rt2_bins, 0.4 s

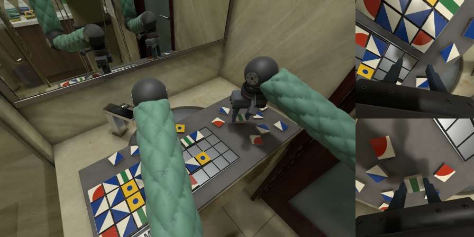R 571 -207 66, 12 -9 -99, 55 83 -1, 39. L 622 126 68, 0 0 -100, 93 36 0, 54. Camera 316 236 510, 61 -37 -70, -54 -84 -3

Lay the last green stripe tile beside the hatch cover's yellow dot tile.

0 97 204 128 128 128 180 174 129 177 123 128 128 157 130
